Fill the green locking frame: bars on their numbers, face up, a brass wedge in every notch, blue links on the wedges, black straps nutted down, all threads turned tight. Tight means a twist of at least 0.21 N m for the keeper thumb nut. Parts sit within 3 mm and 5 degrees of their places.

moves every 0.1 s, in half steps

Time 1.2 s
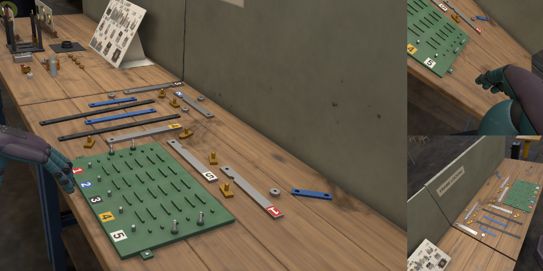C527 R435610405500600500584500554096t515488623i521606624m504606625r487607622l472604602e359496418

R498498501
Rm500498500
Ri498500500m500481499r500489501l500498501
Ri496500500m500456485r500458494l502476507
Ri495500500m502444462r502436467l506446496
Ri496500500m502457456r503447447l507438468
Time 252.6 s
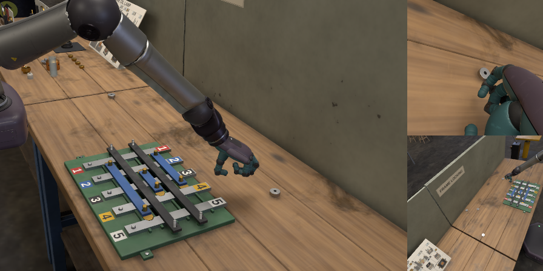C527 R535663508499600503600500503025t516519606i516575608m507543574r490540566l478539559e452549467

R647502490494546499500
R632506490497542499500
R603512492497534499500
R572516493497524499500
R543516496497514499500
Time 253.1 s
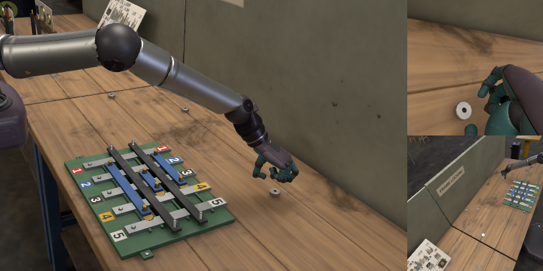C527 R559665506499600501597501477025t516519606i516575608m507543574r490540566l478539559e460568477

hold
hold
hold
hold
R497510499499502498500
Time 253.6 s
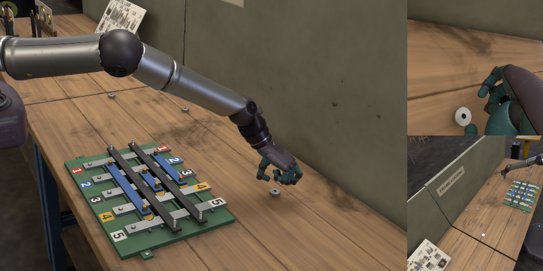C527 R561666506500600500597501476025t516519606i516575608m507543574r490540566l478539559e461571479

R496524498
R496540498
R496548498499500498500
R496544498
R497532499
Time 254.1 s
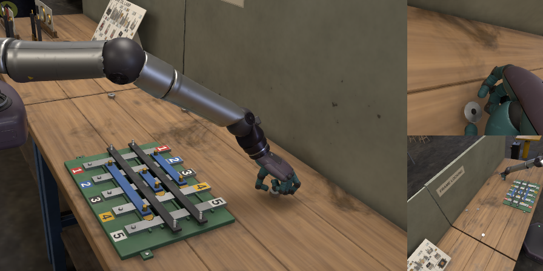C527 R561673505500600500597500475025t516519606i516575608m507543574r490540566l478539559e462576481

R497518499
hold
hold
Rt501504500i501495500
hold
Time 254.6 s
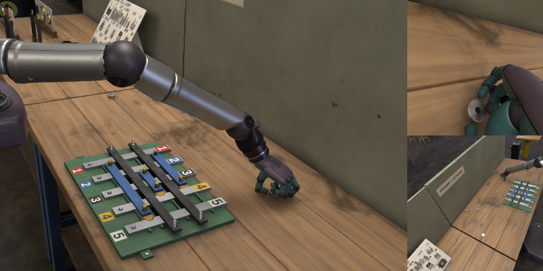C527 R561676505501600500597499475023t516521606i517573608m507543574r490540566l478539559e463578481

Ri501495500
Ri500495500
Rt500501500i500495500
Rt500503500i500495500
Rt500504500i500495500
Rt500501500i500499499
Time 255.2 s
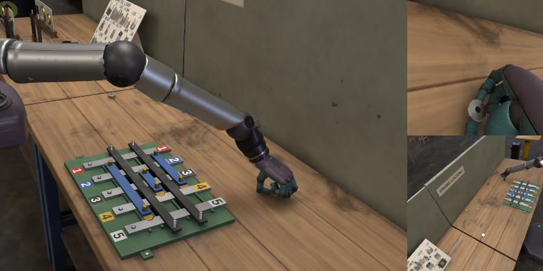C527 R561676505501600500597499475016t517524606i517566608m507543574r490540566l478539559e463578481

Rt500502499i500497498m500500499r500500499
Rt501504498i501495497m500500497r500500497l501500497
Rt500505498i501494497
Rt500506499i501493498m500500497r500500497
Rm500500497r500500497l501501498
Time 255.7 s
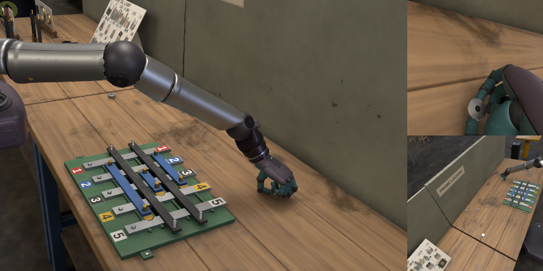C527 R561676505500600500597499475014t517526606i517566607m507543571r490540563l479539556e463578481

Rm500500497l501501498
Rt500505498m500500497r500500497l500501498
hold
Rm500500497r500501497l500500498
R497494499
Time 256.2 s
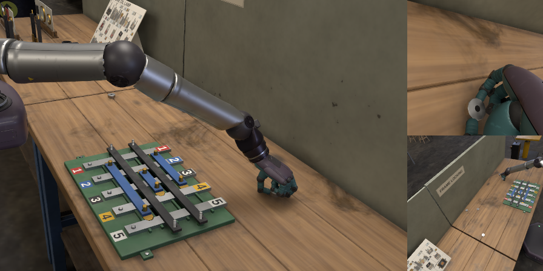C527 R561676505501600500597499475013t517526607i517566608m507544567r490540559l479541553e463578481

R497488499m500500497r500501497l500501498
R488474493
R476456482
R455436465t500502499i501494498m500501498r500501499l500501499
R432422447t500500499i501496498m500501499r500502500l501500500
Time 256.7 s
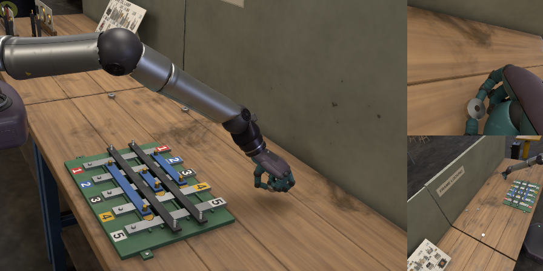C527 R556669502501600500597499475014t517526607i517566608m507544564r490542557l478542551e461570478

R408426433m500501501r500501501l501499501
R391444418t500501499i501495498
R381466410t500503499i501494498
R376484406r500500499
R376494406t500504498i501493497m500500499l500501499
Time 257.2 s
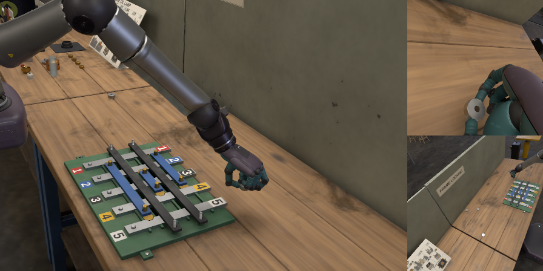C527 R534660485501600499597499475015t517526607i518565608m507545565r490542557l479541552e450546466

R375500408t500505498m500500498r499501498
R383502412e440460427
R394506422l500500499e443478420
R416510438
R440514456t499503498i501494498
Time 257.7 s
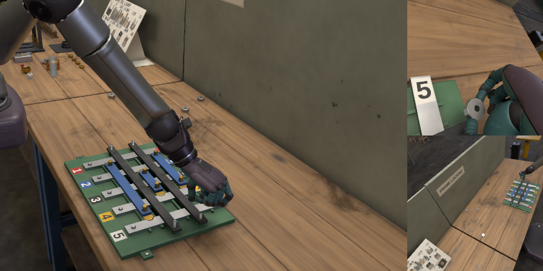C527 R513661469501600500597499475014t517526607i517565608m507545563r489543556l478542551e438538452

R465514475t499502498i501495498l500500501
R481508489i501494498m500500501r500500501
Rt500503498
Rt500504498i501493497m499500500r501500500l501500500
Ri501492497m500500499r500500499
hold
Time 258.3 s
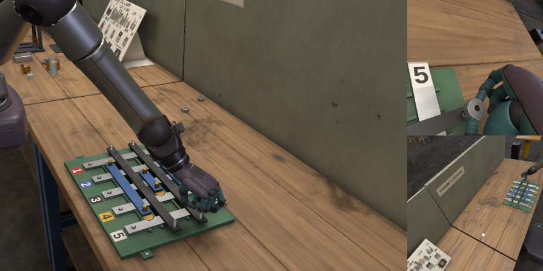C527 R509662466500600500597499475014t517527606i517566608m506545563r490543556l478542551e436539448

Rl500500499
R499504498
R499508496
R498514497
R498516497
R497516499
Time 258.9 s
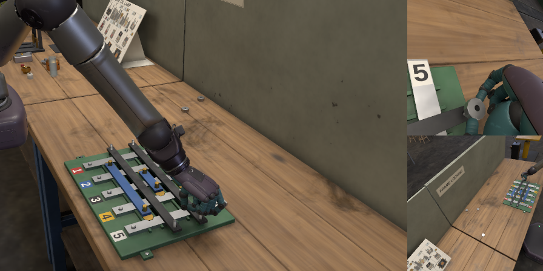C527 R509664466500600500597500475013t517527606i517566608m507545563r490543556l478542551e436541447

R497516499
hold
hold
R500500500
hold
hold
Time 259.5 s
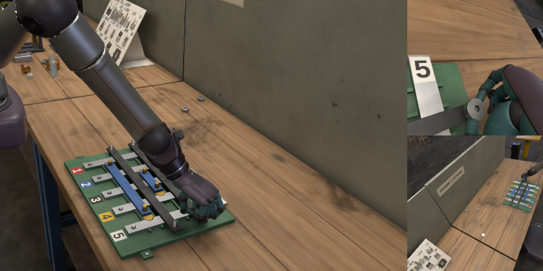C527 R509667466501600500597499475014t517526607i517565608m507545563r490543556l478542551e437543446

hold
R499496506t500502499i501496499
R498494508t500501500i500499500
Rt500498500i500502500
R498496508t500495500i500504499
Rt500491500i499511499m500499503r500499502l500499501
Rt497483509i497520506m500499506r500497503l501497503
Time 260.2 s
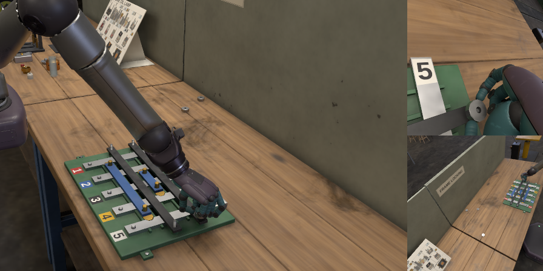C527 R509666467501600500597499475021t517522607i517570608m507544563r490542556l478542551e437543446

Rt498488506i498513506r500498506l500499504
Rt498494504i499507505m500500506r500499504l501499503
Rt500499501i500499502m500500506r500500503l501500506
R496498501i500499501r500500502
R477498505r500500502
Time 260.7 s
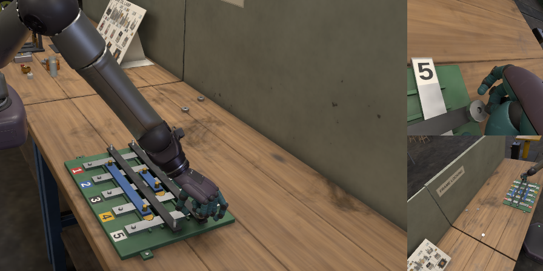C527 R509666467500600500597499475039t515510614i515583615m507543573r490540562l479539558e437542447

R458498506r500500502
R446498495r500500502e471498466
R446498480r500500502
R447500482r500500502
R447500496t500500499
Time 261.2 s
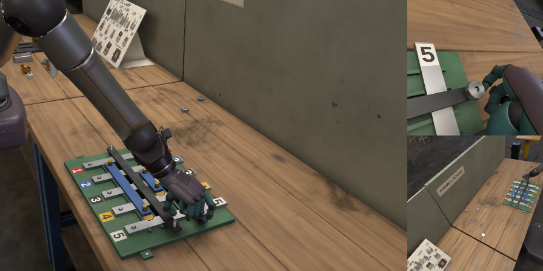C527 R501666465501600499597499475040t515511614i514588615m507544574r490540565l479539559e432542441

R456500524i501493499
R474500544
R496500555i502495500
R516500561i502495500e530508528
R538502554e533510529
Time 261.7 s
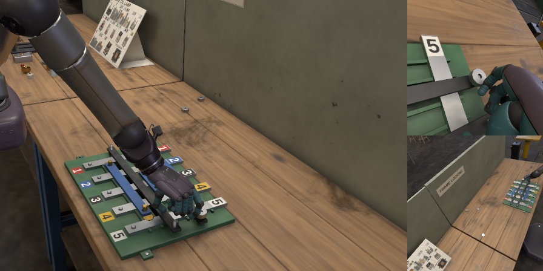C527 R496665468502600499596498471036t515510614i515578614m507544574r490540566l479539559e432541441

R551506538
R547510488i501507502
R526506456i500508502
R501500447i499506501
R477498443i498506501
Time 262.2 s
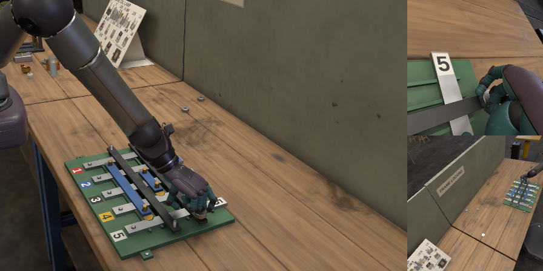C527 R503666472501600500597500476039t515510614i519584616m507544574r490540566l479539559e435542444

R460498454i496502500
R447498482i496493499
R457498521i498491499e487502484
R474498544i500493499
R497500554i501494499
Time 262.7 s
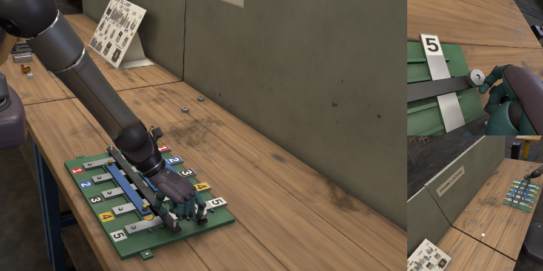C527 R496666466501600499596499474040t515510614i514586615m507544574r490540566l479539559e430542439

R518500560i501494500
R537502552i501496500
R552508528i500504501
R544510483i500506502
R526506456i499508502e498504494
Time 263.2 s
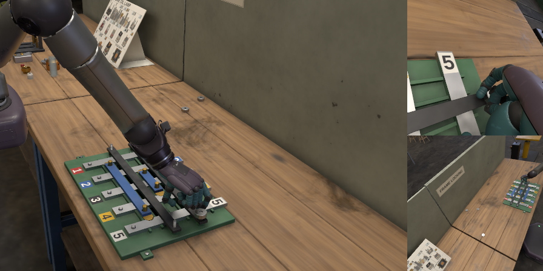C527 R502666474501600499597499475036t515510614i516578614m507544574r490540566l479539559e436543445

R500500445i499507501e480500477
R478498440i498507501e471498466
R460500450i496504500e468496466
R448500479i496493499
R455500520i499491499
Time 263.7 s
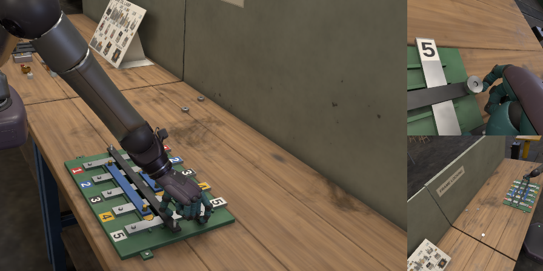C527 R498666465501600500597499475041t515510614i514589615m507544574r490540566l479539559e431542439

R474500544i500493499
R499500553i500495500
R518500557i501495500
R541502547e531508530
R550506518
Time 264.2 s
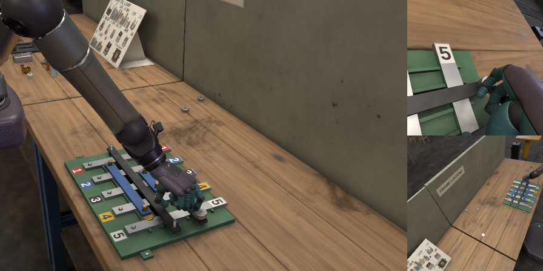C527 R497666474502600500597498474035t515510614i515577614m507544574r490540566l479539559e434542442

R542506480i500506501
R525502455i499507501
R502498444i499506501
R480498441i497507501
R462500449
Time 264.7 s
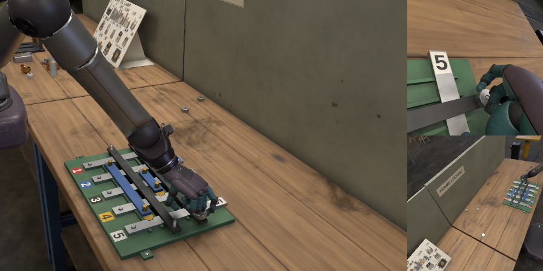C527 R503666469501600500597499477043t515510614i518592616m507544574r490540566l479539559e434542442

R449502476i496493500
R456500517i499490500e487504484
R472500542i500493499e504506499
R499500553i500495499e520508516
R518500557i500496499
